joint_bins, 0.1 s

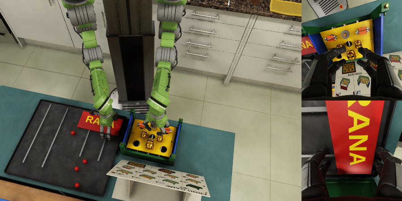R joints -13 -32 64 68 137 124 -15, 406 -125 21, 0 -1 -100, -97 26 0, 116, tips 18 -67 147, 18 66 147, -18 66 147, -18 -66 147. L joints -10 -13 87 38 121 149 10, 500 118 183, -2 -3 -100, 50 87 -3, 29, tips 19 22 147, 18 -22 146, -18 -23 147, -18 23 147. Torso joints 720. Base. Camera 1045 76 1363, -51 2 -86, 4 100 0

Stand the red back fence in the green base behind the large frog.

128 127 128 128 128 128 128 235 128 128 128 128 128 128 128 128 128 128 128 128 119 150 118 115 131 125 116 58 128 128 128 128 128 128 128 128 128 128 128 128 128 128 128 128
